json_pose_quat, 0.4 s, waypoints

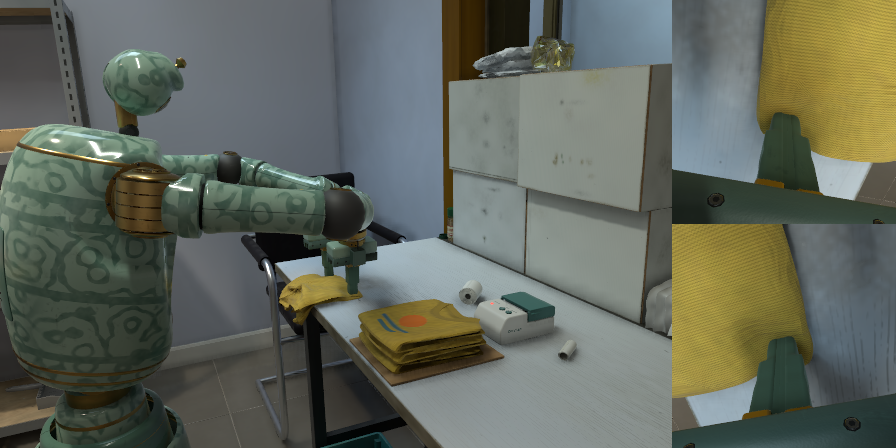R 574 -86 771, 1 8 -100, 99 -14 0, 0. L 585 52 773, -2 -7 -100, -99 15 1, 0. Base. Camera -36 -1142 1228, 46 85 -24, 87 -49 -6
{"right": {"position": [0.574, -0.086, 0.771], "rotation": [0.028, -0.753, -0.656, -0.032], "gripper": 0.000}, "left": {"position": [0.585, 0.052, 0.773], "rotation": [0.030, 0.653, -0.756, 0.020], "gripper": 0.000}, "base": [0.000, 0.000, 0.000]}

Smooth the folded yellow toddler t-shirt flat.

{"right": {"position": [0.574, -0.086, 0.767]}, "left": {"position": [0.585, 0.052, 0.767], "rotation": [0.030, 0.654, -0.755, 0.020]}}
